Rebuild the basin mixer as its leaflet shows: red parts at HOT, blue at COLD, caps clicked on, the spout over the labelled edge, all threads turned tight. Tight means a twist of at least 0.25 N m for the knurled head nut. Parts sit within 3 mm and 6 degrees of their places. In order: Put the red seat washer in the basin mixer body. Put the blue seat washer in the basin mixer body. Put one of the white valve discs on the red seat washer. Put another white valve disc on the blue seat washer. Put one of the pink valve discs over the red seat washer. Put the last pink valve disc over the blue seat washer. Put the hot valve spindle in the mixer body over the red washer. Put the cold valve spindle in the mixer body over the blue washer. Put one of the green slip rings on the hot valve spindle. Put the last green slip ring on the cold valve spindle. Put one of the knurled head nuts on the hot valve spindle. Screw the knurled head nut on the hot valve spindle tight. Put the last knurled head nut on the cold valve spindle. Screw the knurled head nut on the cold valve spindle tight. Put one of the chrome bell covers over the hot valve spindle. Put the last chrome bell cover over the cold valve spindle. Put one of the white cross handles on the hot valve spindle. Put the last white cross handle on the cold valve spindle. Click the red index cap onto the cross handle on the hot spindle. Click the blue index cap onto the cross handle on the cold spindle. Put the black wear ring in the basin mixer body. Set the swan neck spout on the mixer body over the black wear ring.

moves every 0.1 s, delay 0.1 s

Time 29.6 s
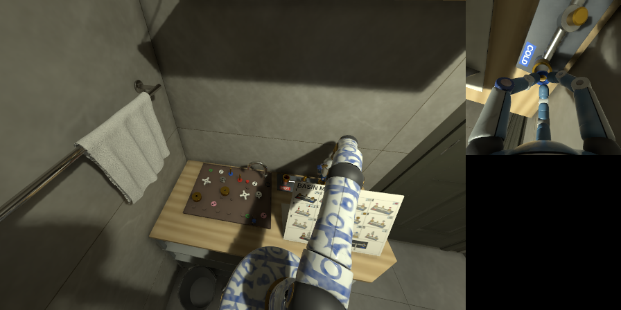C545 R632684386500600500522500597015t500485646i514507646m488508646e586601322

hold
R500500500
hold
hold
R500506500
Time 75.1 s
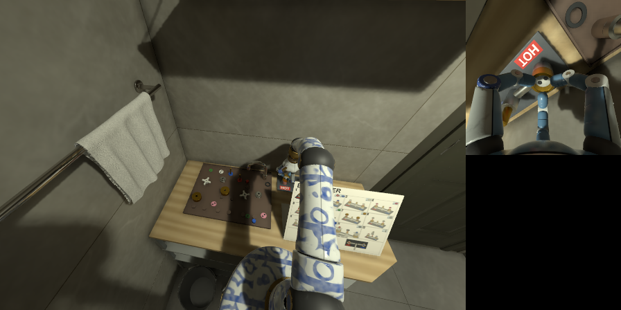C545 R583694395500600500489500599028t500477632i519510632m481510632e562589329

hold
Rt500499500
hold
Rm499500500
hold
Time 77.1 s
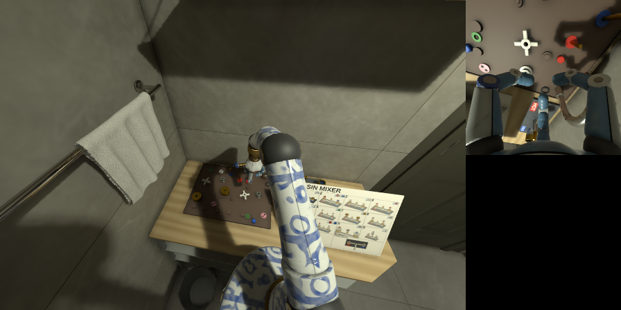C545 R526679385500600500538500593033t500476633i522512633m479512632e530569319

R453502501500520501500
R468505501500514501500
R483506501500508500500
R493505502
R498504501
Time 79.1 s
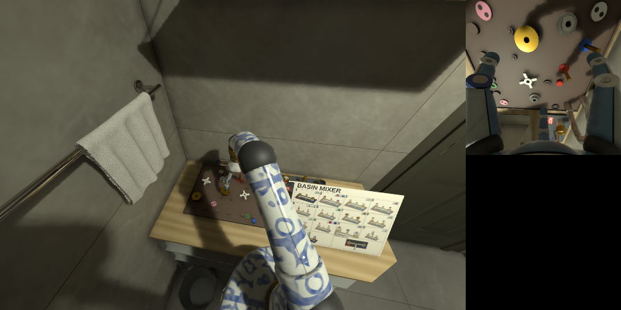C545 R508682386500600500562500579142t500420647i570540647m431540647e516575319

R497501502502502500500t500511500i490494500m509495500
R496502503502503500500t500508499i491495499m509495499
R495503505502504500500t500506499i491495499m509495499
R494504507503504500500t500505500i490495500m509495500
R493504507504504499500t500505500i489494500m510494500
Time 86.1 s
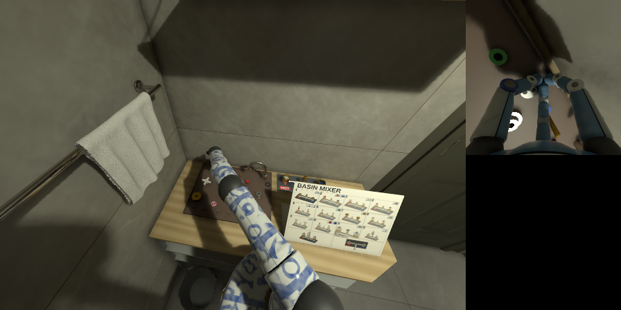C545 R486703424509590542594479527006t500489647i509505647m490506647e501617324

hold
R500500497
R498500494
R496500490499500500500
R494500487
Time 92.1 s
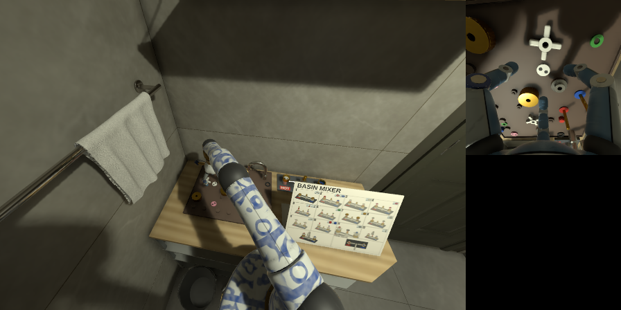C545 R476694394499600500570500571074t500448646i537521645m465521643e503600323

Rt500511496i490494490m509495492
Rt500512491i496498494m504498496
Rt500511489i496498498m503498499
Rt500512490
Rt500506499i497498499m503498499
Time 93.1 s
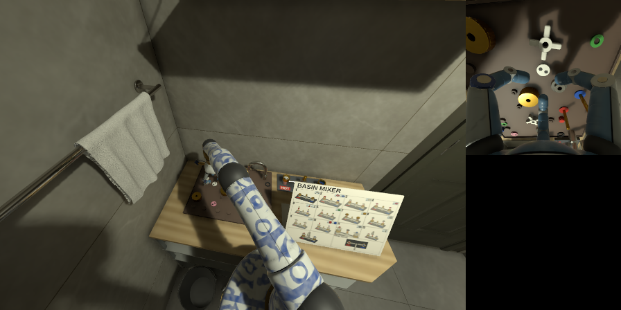C545 R476694394499600500570500571041t500470633i525514632m476514633e503600323

Rt500501499i496498498m504498498
R500500500t500502500i500500501m499500500
R500501500i501500501
Rm498501501
R500502500
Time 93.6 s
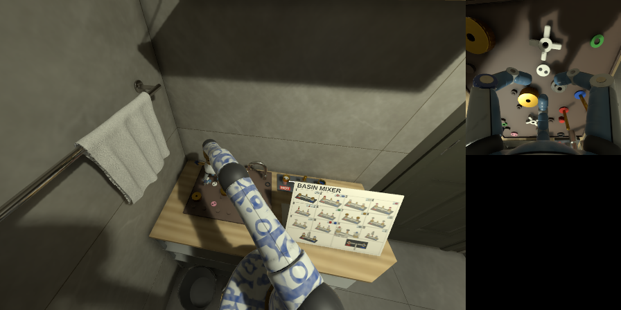C545 R476694394499600500570500571039t500472633i524513633m476513632e503600323

R500502500
R501502500
R501502500
R500502500
R500502500
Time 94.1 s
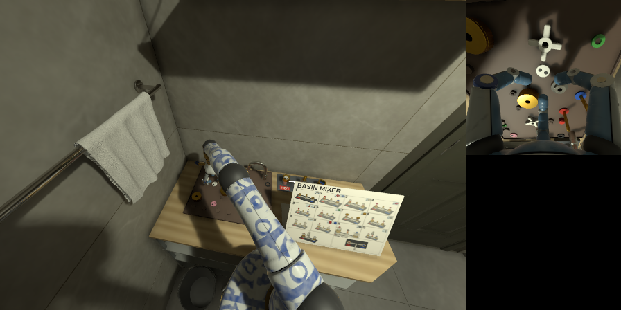C545 R476695394499600500570500571040t500472633i524514633m476514633e503601323

R500502500
R500502500
R500502500
R500502500
R500502500500500499500
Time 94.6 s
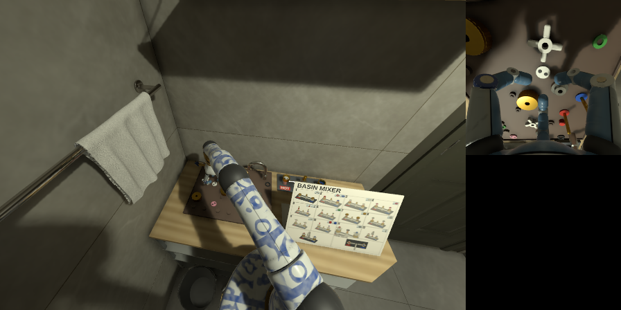C545 R476696394499600500570500571040t500472633i524514633m476514633e503602323

R500502500
R500501500500500500500
R500502500
R500502500
R500502499
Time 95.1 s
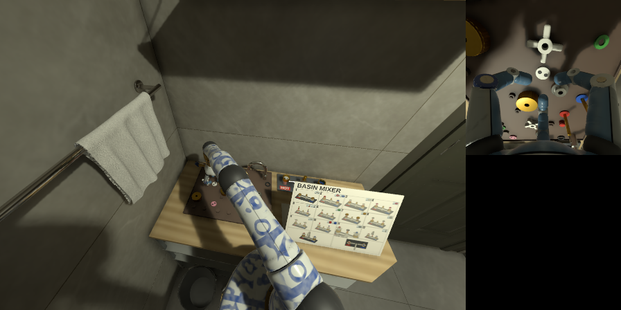C545 R476698394500600500570500571040t500472633i524513633m476514633e502604323

R501502499
R500502500
R500502500
R500502500
R500502500
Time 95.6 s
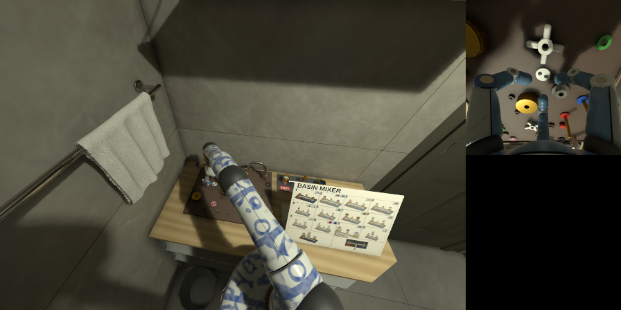C545 R476699394500600500570500571040t500472633i524514633m476514633e502604324

R500502500
hold
R500501500
hold
hold
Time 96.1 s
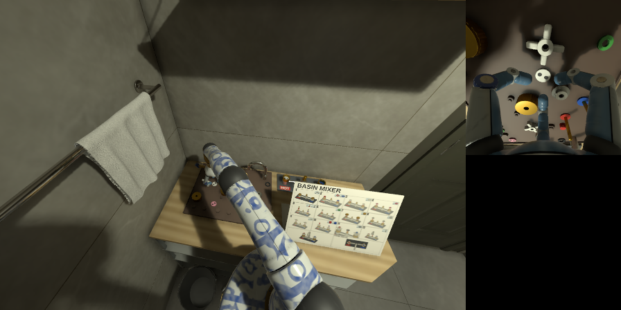C545 R476700394500600500570500571040t500472633i524514633m476514633e502605324

hold
hold
hold
hold
hold
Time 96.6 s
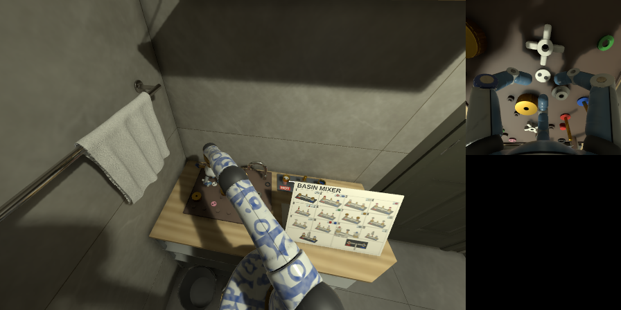C545 R476700394500600500570500571040t500472633i524514633m476514633e502605324

R500507499
R500515499
R500516499
R501513499
R500509500
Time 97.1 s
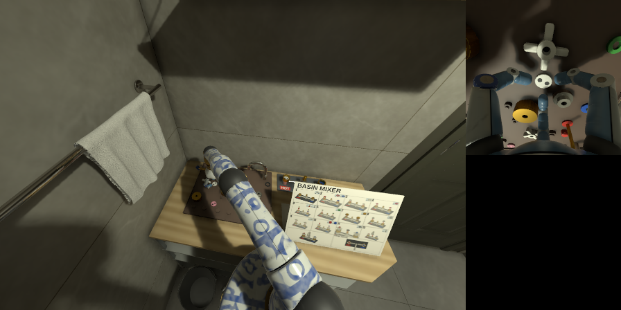C545 R476705393500600500570500571040t500472633i524514633m476514633e502608324

R500506500
R500503500
R500501500
hold
hold
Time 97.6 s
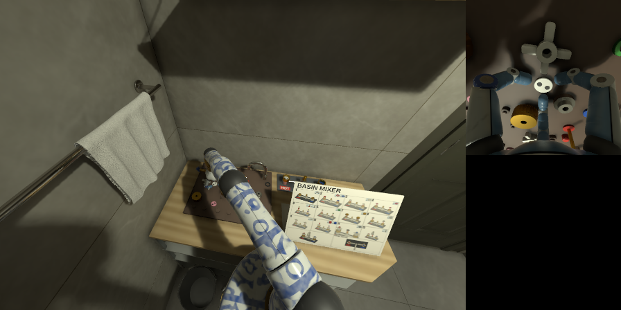C545 R476707394500600500570500571040t500472633i524513633m476514633e502611324

Rt500506500i495498500m505498500
hold
Ri495498500m505497500
Rt500503500i496497500m504497500
Ri496497500m504497500
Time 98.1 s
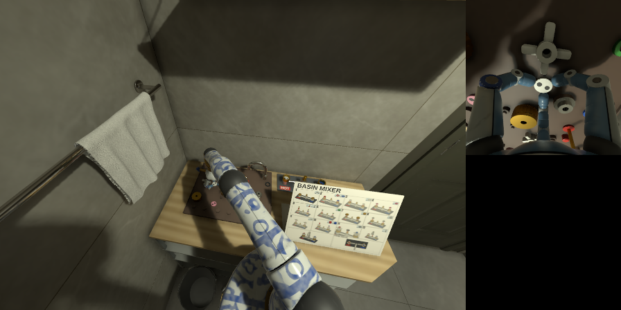C545 R476707393500600500570500571029t500478633i519511633m481511633e502611324

Rt500503500i496497500m502499500
R500501500t500500499i498499498m502499498
Rt500502497i496498496m505497496
hold
Rt500502499i496498498m504498498
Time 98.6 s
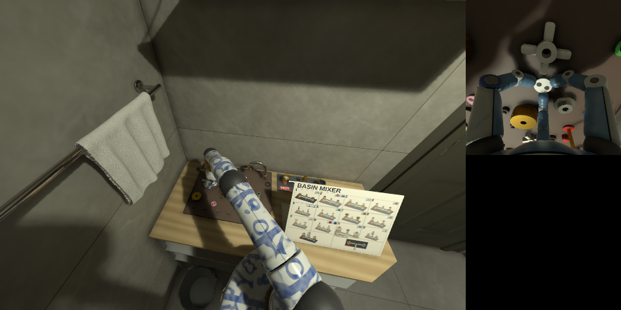C545 R476708394500600500570500571025t500479632i517510632m483510632e502611324

hold
hold
hold
R500501499
hold
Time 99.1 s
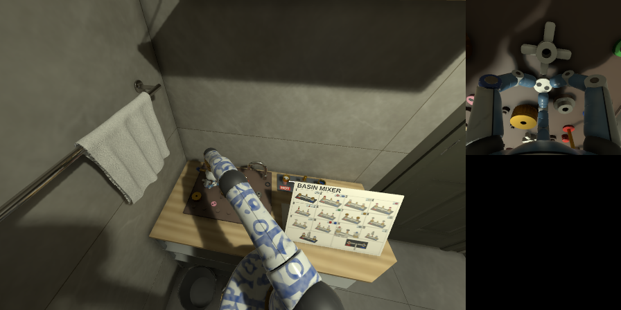C545 R476708394500600500570500571025t500479632i517510632m483510632e502611324

hold
hold
hold
R500498500
R500496500
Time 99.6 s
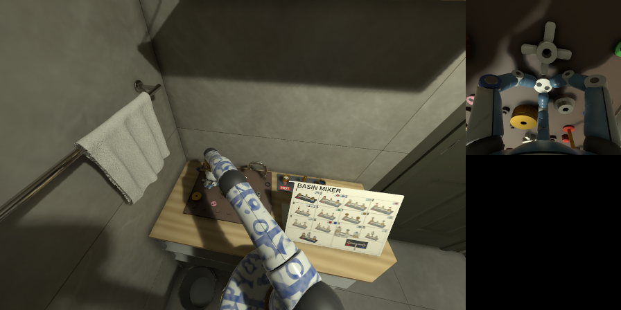C545 R476707393500600500570500571025t500479632i517510632m483510632e502611324

R501492500m503497498
R503489499
R510487498500497500500
R519484498500493500500i498498499
R535481496500488500500
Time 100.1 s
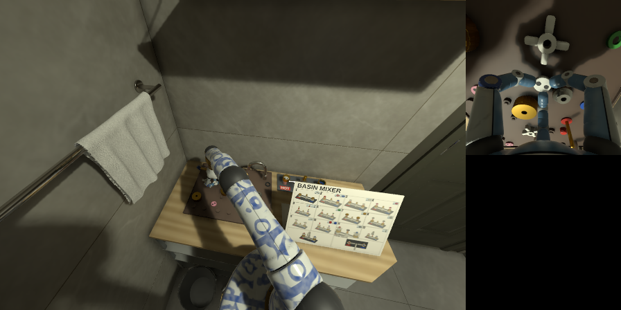C545 R480702393500600500567500574024t500479632i516510632m483509632e504602324

R550478494500483500500
R559479494500480499500
R560482495499479499500
R561484496499478500500
R562485496499478500500
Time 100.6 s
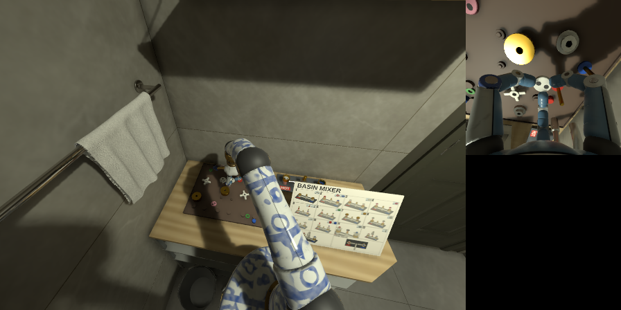C545 R510692390500600500537500593024t500478632i517509632m483509632e520582324

R562486496500477500500
R562488496500477499500
R562489497500477499500
R562490498500477500500
R562492498499476500500
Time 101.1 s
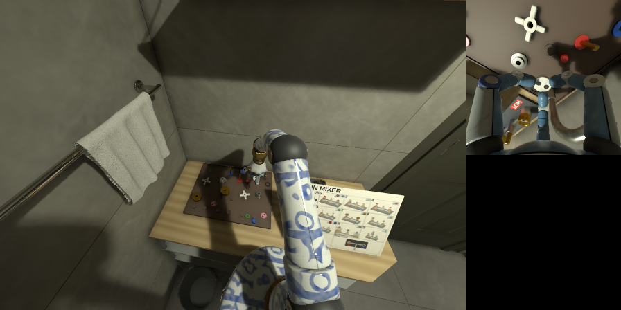C545 R543686387500600501495499600024t500478632i517509632m483509632e541573323

R562492498499475500500
R562493498500475500500
R563494498500475500500
R563495499500475499500
R562496499500475500500
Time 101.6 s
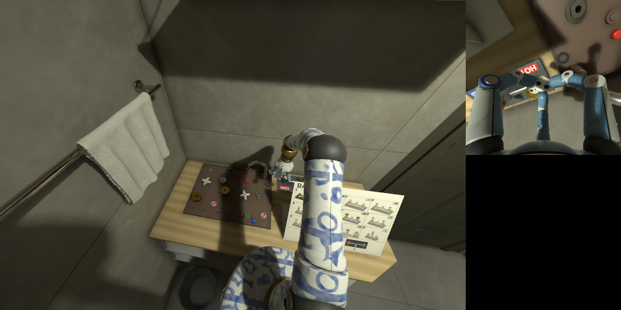C545 R576682386500600500451500587024t500478632i517509632m483509632e562573320

R562497500501474500500
R563499500501474500500
R563501500500473499500
R563502500500473499500
R562505501501473500500
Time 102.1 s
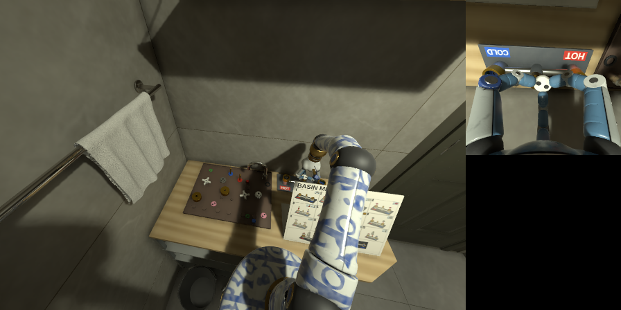C545 R609682385500600500415500553024t500478632i517509632m483509632e582583318

R560507501501474500500
R549510501501478500500
R534511501501485499500
R518509501501491499500
R507506501
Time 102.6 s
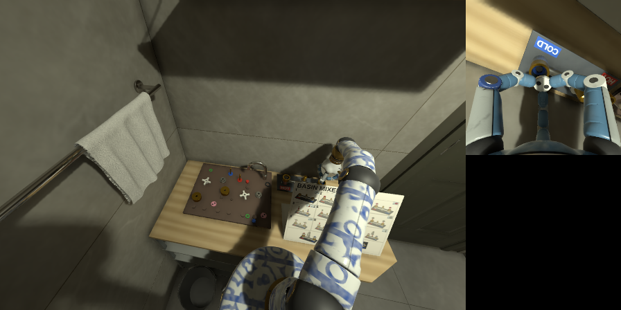C545 R631686385500600500403500523024t500478632i517509632m483509632e592598317

R502503501
hold
Rt500503498m502497499
hold
hold
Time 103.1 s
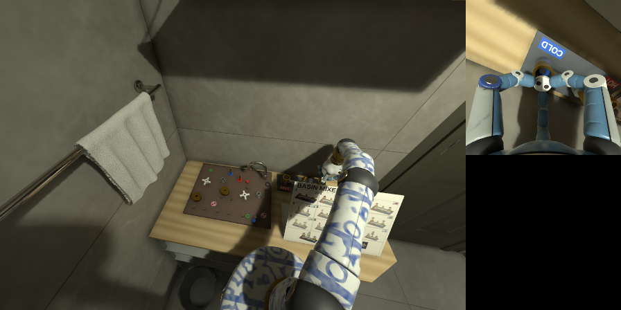C545 R632688385500600500402500521024t500479632i517509632m483509632e593601318

R499506500500500499500
R499513500499500498500
R499514500
R499510501
R500507500500500499500
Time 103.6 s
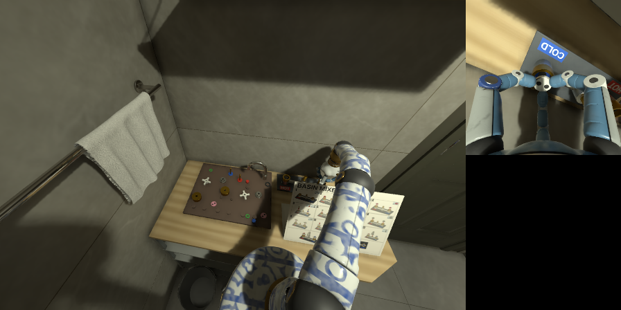C545 R632693385502600499402502521024t500479632i517509632m483509632e592604319

R500506500
R500504500
R500502500
hold
hold
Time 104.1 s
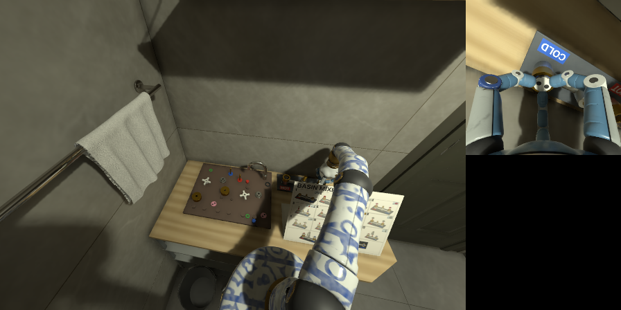C545 R632694385502600499402502521024t500479632i517509632m483508632e592605319

hold
R500501500t500501499i499499499m501499499
Rt500499500i499500500m501500500
Ri501501500m499501500
Rt500498500i502501500m498501500
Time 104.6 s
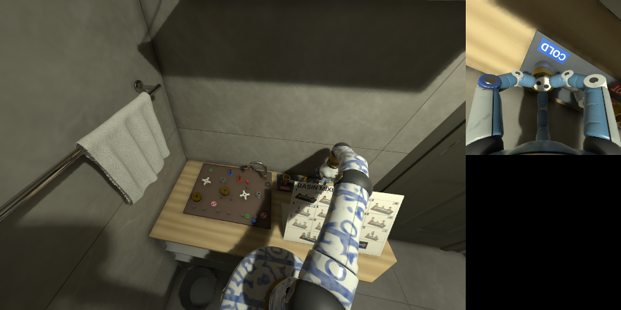C545 R632694385502600499402502521025t500478632i517509632m483508632e592605319

Rt500497500i503502500m497502500
Rm497502501
Ri503502501m497502501
hold
Ri502501501m497501501
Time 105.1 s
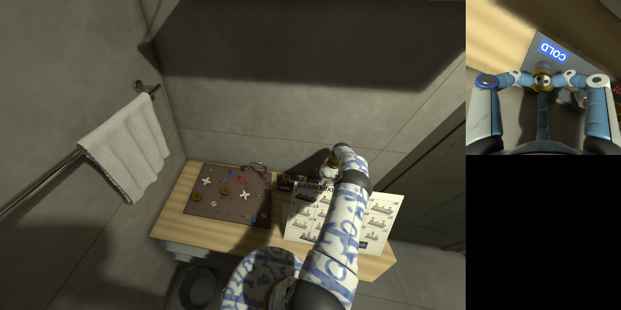C545 R632695385502600499402502521030t500475632i519511632m480510632e592605319

Ri502501501
hold
Rt500501500i502501501m498501501
hold
R500496500t500497500i506504501m494504501
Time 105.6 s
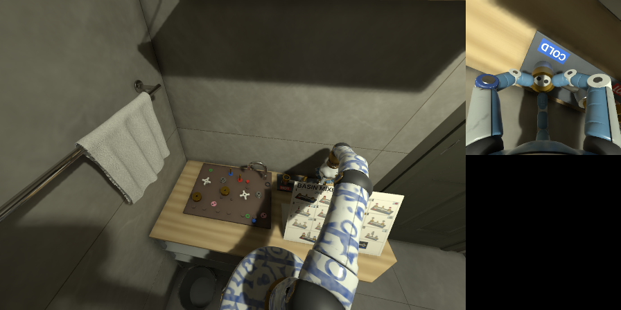C545 R632694385502600499402502521032t500475632i520511632m479510632e592605319

R499488500i507504501m494505501
R494481500500499500500i504502501m497503501
R485479501500498500500i500501500m500501500
R470480502500497500500t500500501i498499500m502500500
R453482502499496500500
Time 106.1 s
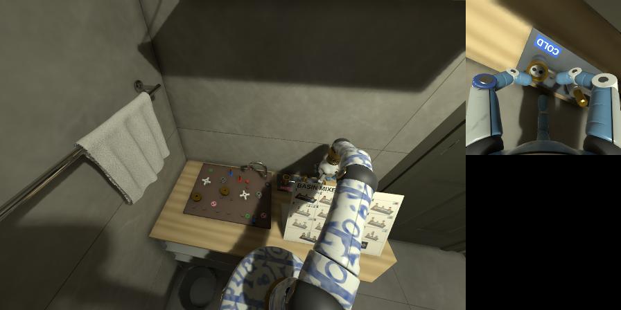C545 R625686386503600500402503518042t500472632i525515633m475514633e589594318

R441486501499496500500
R437490499500496501500
R437493498500496501500
R437496496499497501500
R437498495499497501500
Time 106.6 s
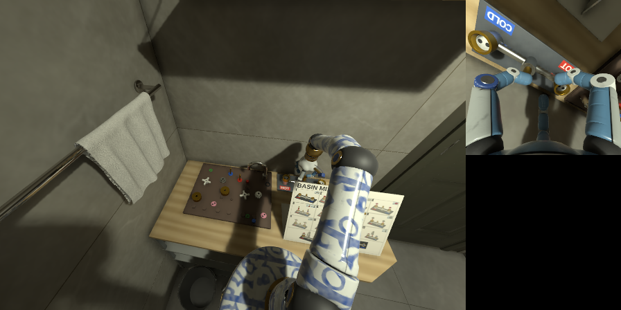C545 R593681386503600500401503512040t500472633i524514633m476514633e576577318

R438500494
R438501493500498501500
R437503492499498501500
R438504490499498501500
R439504489500498501500
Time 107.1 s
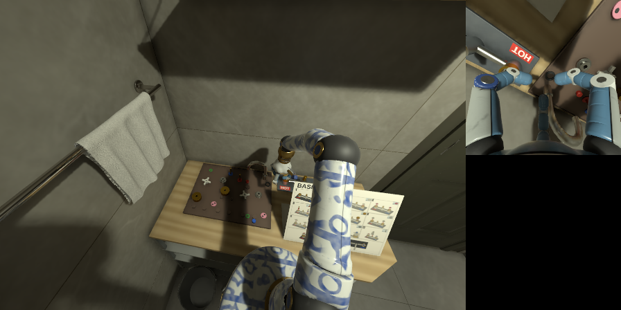C545 R559682382502600500400502508040t500472633i524514633m476514633e561570318

R439505488
R439506487500499500500
R440508486499499500500
R440509485499499501500
R440509484500499501500
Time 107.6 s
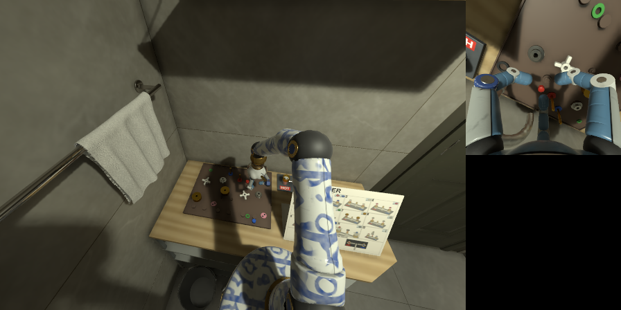C545 R530686377502600499400502506040t500472633i524514633m476514633e547568319

R440509484
R441511482
R442512481e462507498
R442513480500499501500e462509497
R443515480
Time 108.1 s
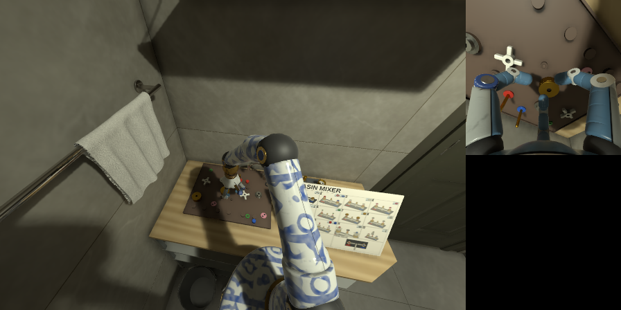C545 R495692367501600500400501505040t500472633i524514633m476514633e524571319

R450516482
R462515485
R477512490
R489508495
R497505498
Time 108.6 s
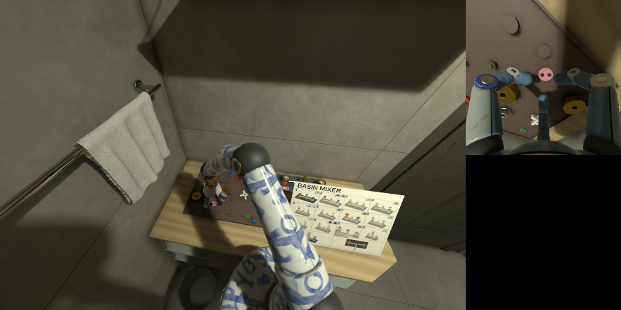C545 R477699360500600500400501505040t500472633i524514633m476514633e512577318

hold
R500500500
hold
hold
hold
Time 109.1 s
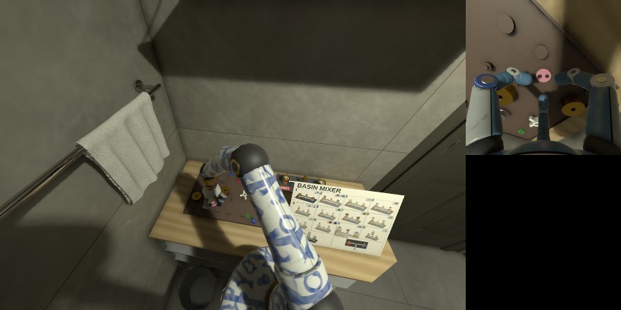C545 R477700360500600500400500505040t500472633i524514633m476514633e512577318

R500507500500498500500
R499515501500497500500
R499516501500497500500
R499513500500497500500
R500509500
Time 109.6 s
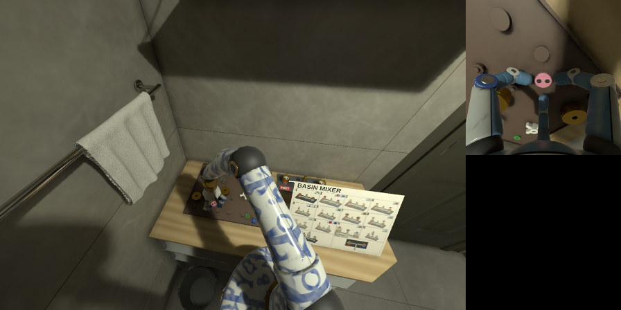C545 R477706361500600500400500500040t500472633i524514633m476514633e511582320

R500506500
R500503500
R500501500
hold
hold
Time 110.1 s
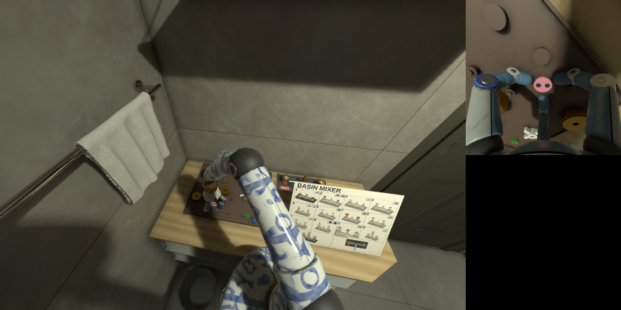C545 R477708361500600500400500500040t500472633i524514633m476514633e511583321

Rt500505500i495497500m504497500
hold
Ri495497500m504497500
Rt500503500i495497500m504497500
R500501500t500503500i495497500m504497500
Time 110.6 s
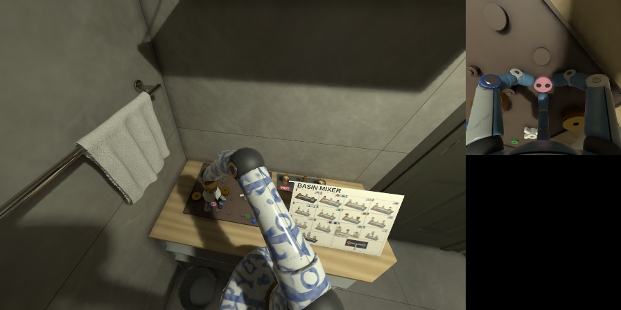C545 R477708361500600500400500500029t500477633i519511633m481511633e511583321

Rt500500499i499500500m504498500
Ri499499499m501500499
Rt500502498i496498497m503499497
Rt500504498i494497497m504498497
Rm504498498
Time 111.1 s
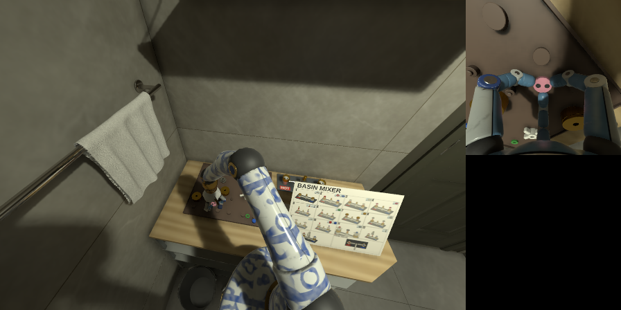C545 R477708361500600500400500500025t500478632i517510632m483510632e511583321

hold
hold
hold
R500501500
hold
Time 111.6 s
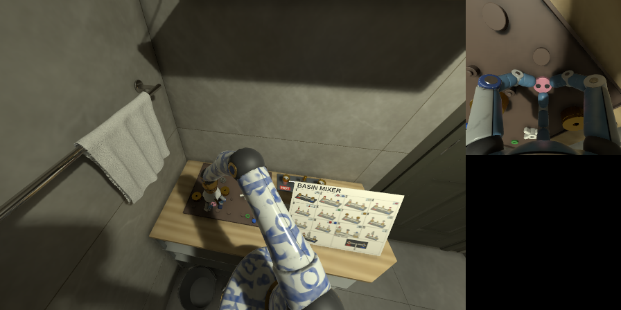C545 R477708361500600500400500500025t500478632i517510632m483510632e511583321

hold
hold
hold
R500498500
R500496500
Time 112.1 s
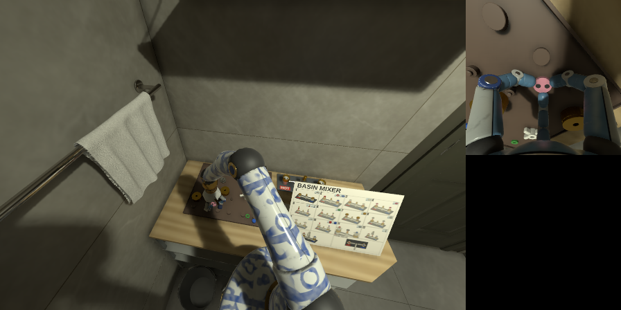C545 R477708361500600500400500500025t500478632i517510632m483510632e511583321

R501493500
R503490501500501500500
R508486502500505500500
R517484503500510500500
R533481508500519500500
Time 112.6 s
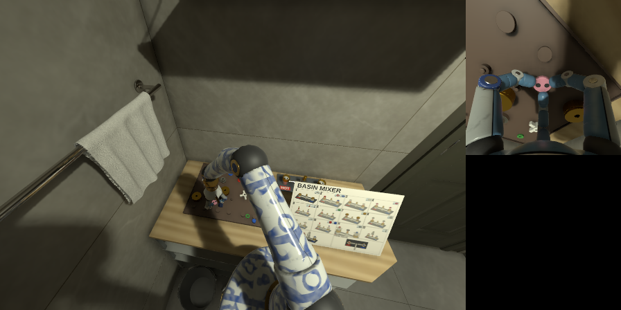C545 R480702361500600500400500507024t500478632i516509632m483510632e514578319

R547480512500528500500
R555481514499532500500
R557483515499533500500t500502499i497497498m503497498
R557486516500533500500
R556487516500533499500
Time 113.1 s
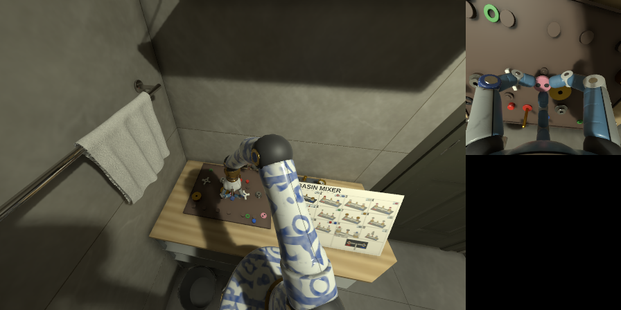C545 R508692368499600500420499560024t500478632i516509632m483509632e528568318

R557488517499534499500
R557490517499534500500
R557491519500533500500
R557492519500533499500
R557493520500534499500
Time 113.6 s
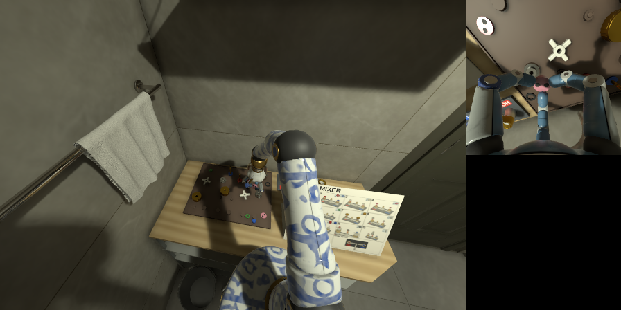C545 R539687377500600500470500595024t500478632i516509632m483509632e540567319

R557494520500534500500
R557494521500534500500
R556495523500535499500
R555498524500535499500
R553501524501534499500
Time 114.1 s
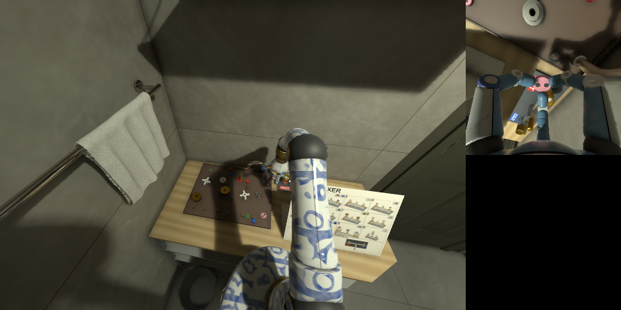C545 R566684387500600499528500596024t500478632i516509632m483509632e548573323

R543504520501527500500
R529506514501519500500
R515507508501511499500
R506506504500505499500i498498498
Rt500502499i498499499m502498499
